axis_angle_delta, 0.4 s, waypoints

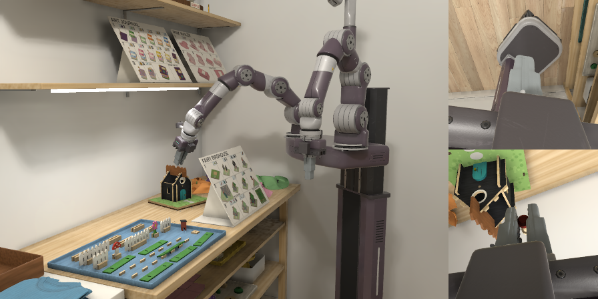R 584 -312 223, 21 -45 -87, 90 44 -1, 13. L 300 300 252, 0 0 -100, 48 -88 0, 0. Base. Camera 1087 1585 550, -35 -93 -14, -94 35 -1

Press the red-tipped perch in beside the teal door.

right position: -4.7 -6.1 -9.5; rotation: -0.95 -0.32 -0.06 0.4; gripper: 0.0
left position: 0.0 0.0 0.0
base: 0.0 0.0 0.0
